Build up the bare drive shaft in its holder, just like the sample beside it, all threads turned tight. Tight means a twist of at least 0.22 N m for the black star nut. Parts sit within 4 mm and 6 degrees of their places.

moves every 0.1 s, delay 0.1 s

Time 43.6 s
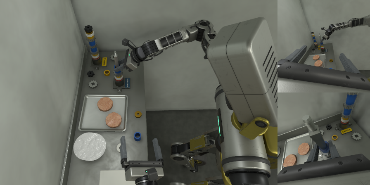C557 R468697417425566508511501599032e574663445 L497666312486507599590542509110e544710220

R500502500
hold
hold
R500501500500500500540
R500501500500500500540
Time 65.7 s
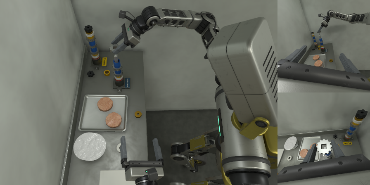C557 R469664417426566486482500598048e573652445 L497666312487507599590542509110e544710220

R499499500500499500500
R500499500
hold
R500502499
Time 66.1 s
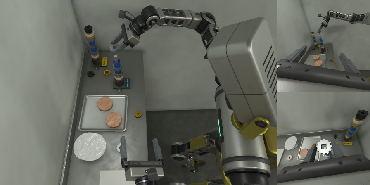C557 R468664417426566486481500598048e573652445 L497666312486507599590542509110e544710220

R500506500
R500511500
R500515500
R500516500
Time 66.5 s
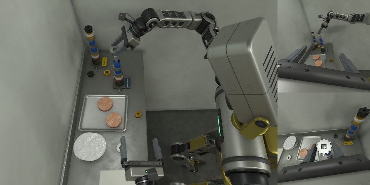C557 R468667416426566486481500598048e574653446 L497666312486507599590542509110e544710220

R500514500
R501516500
R501521500
R500523500
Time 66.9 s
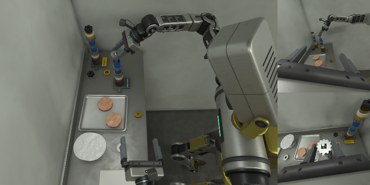C557 R468674416426566486481500598048e576654446 L497666312486507599590542509110e544710220

R500521500
R501514500
R501506500
R500501500
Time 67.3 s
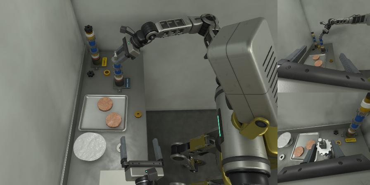C557 R468682417426566486481500598048e577656446 L497666312486507599590542509110e544710220

hold
hold
R500501500500500500516
hold
hold
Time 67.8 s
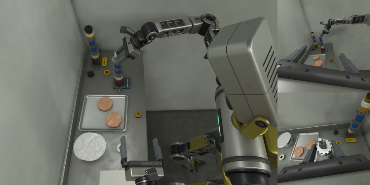C557 R468682417426566486481500598063e577656446 L497666312486507599590542509110e544710220

hold
R508499502
R521498506
R531502513500499500500
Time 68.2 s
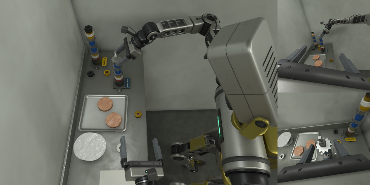C557 R471682417426566486481500598064e579656446 L497666312486507599590541509110e544710220

R535509521500497500500
R528520528500495501500
R514529533500494501500
R498536533500493501500
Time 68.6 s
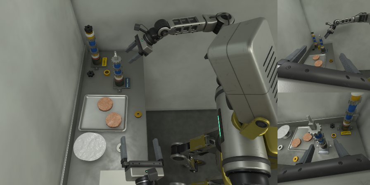C557 R484688427426565482476500597064e595654446 L497666312487507599590542509110e544710220

R486539529500493501500
R476539523500493501500
R467537516500493501500
R461533506500493501500
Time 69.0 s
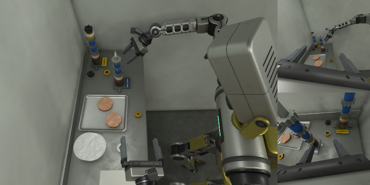C557 R476705439428564474466501594064e589656446 L497666312486507599590542509110e544710220

R457529497500494501500e449514494
R457522490500495501500
R461514487501497501500
R473509489
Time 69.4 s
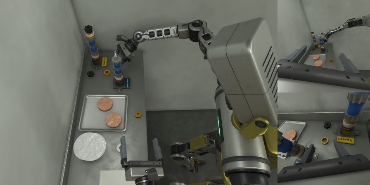C557 R458716437430563467458501591064e568662444 L497666312486507599590542509110e543710220

R488503494
hold
hold
R500500500
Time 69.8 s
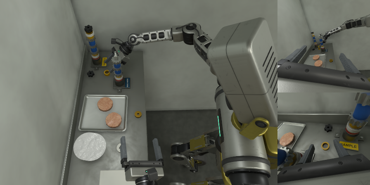C557 R453718435430563468458500591064e561664442 L497666312486507599590542509110e543710220

R496506499500499500494
R491517496
R490524495
R493524497
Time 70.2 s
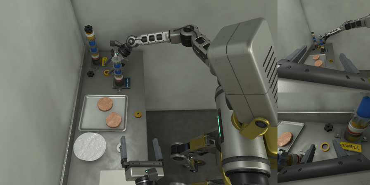C557 R451721434430563467457500590058e558666440 L497666312486507599590542509110e543710220

R496517499
R498508499
hold
hold
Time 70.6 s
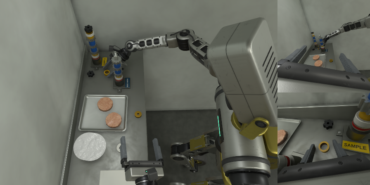C557 R449729433430563467457500590058e555671438 L497666312486507599590542509110e543710220

hold
R500500501500500500460
R500500500500500500460
R500500500500500500460
R501500500500500500490
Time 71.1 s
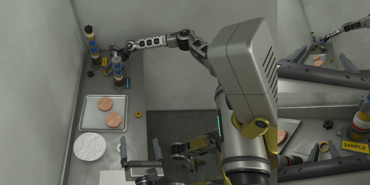C557 R449729434430563467457500590032e555671438 L497666312486507599590542509110e543710220

R502493501500500500490
R503479503500500500490
R509467507500503500500
R520462510500506500500
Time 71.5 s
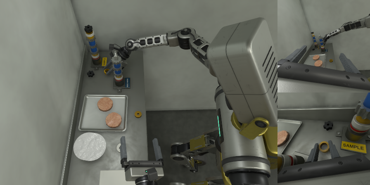C557 R450725434430563467457500590032e556668439 L497666312486507599590542509110e543710220

R526457510500509500500
R525455507499511500500
R521453503499512500500
R518452499500513500500
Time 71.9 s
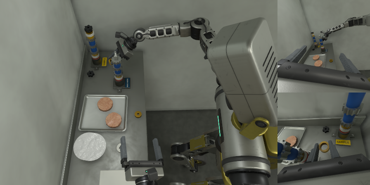C557 R458709438426563475467499595032e571659445 L497666312487507599590542509110e543710220

R514451496500513500500
R510450493499513500500
R506450489499513500500
R502452484500513499500
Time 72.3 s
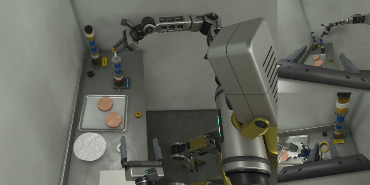C557 R466685436422562491488500599032e581654446 L497666312487507599590542509110e543710220

R499457477500512499500e485487497
R497464470500511500500e481485497
R500475468500509501500e483490497
R505490469499505500500
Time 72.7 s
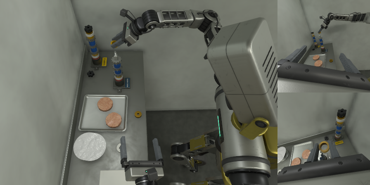C557 R466666427422563505506499600032e575649446 L497666312486507599590542509110e544710220

R507499477
R504500489
hold
hold
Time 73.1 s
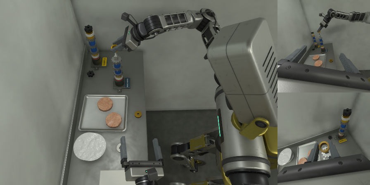C557 R468663417423563509511500599032e572648445 L497666312487507599590542509110e544710220

hold
R499505500
R499510500
R500515500
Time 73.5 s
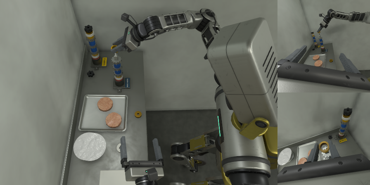C557 R468664417423563508511500599032e572648445 L497666312486507599590542509110e544710220

R500518500
R500520500
R500521500
R500520500
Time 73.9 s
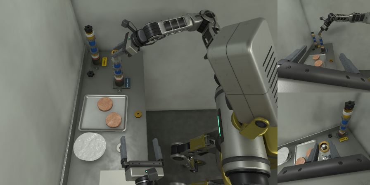C557 R468672417423563508511500599032e573650445 L497666312486507599590542509110e544710220

R500518500
R500511500
hold
hold
